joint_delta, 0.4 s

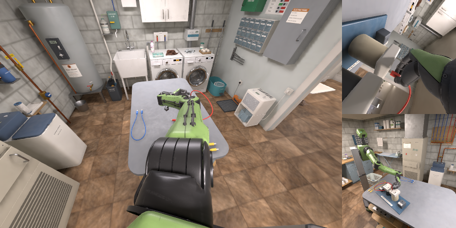R joints -14 69 54 -92 27, 86 -802 164, -98 -18 -12, 18 -98 -3, 9, tips 14 33 124, 22 58 125, 7 56 124, -10 43 56. Torso joints 784. Base. Head -77 44. Camera 68 -79 664, 16 -70 -69, -98 -22 0

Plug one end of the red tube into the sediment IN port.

R537492467510486491t507545474i497476488m498477486r500500500 B500500500
